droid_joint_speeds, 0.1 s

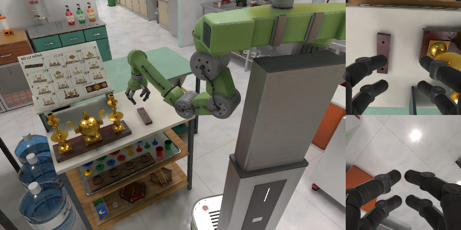R joints 44 -16 55 90 118 156 6, 387 -466 205, 22 -10 -97, 42 91 0, 3, tips 19 -10 146, 18 10 146, -18 10 147, -18 -10 147. L joints 45 -25 79 72 125 149 7, 387 468 235, 22 8 -97, -35 94 0, 39, tips 18 28 147, 18 -28 147, -18 -28 146, -18 27 146. Torso joints 766. Base. Camera -648 470 901, 78 -14 -61, -20 -98 -3

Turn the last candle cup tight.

[0.00, 0.00, 0.00, 0.00, 0.00, 0.00, -0.01, 0.97, 0.000, 0.000, 0.000, 0.000, 0.000, 0.000, 0.000, 0.000, 0.000, 0.000, 0.000, 0.000, 0.02, 0.00, -0.02, 0.01, 0.02, -0.02, 0.00, 0.69, 0.000, 0.000, 0.000, 0.000, 0.000, 0.000, 0.000, 0.000, 0.000, 0.000, 0.000, 0.000, 0.000, 0.000, 0.000, 0.00]
